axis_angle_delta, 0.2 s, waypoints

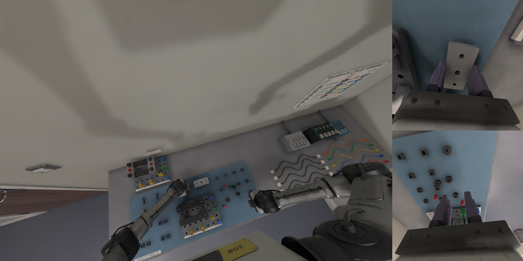R 88 -310 184, 0 0 -100, -100 -3 0, 28. L 273 66 36, 0 0 -100, 100 -2 0, 43. Base. Camera 218 -19 1011, 41 -13 -90, -30 -95 0

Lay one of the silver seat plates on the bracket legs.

right position: 0.9 1.1 1.0; gripper: 5.8
left position: 0.0 0.0 2.5; rotation: -0.41 0.70 0.58 0.1; gripper: 3.4
base: 0.0 0.0 0.0
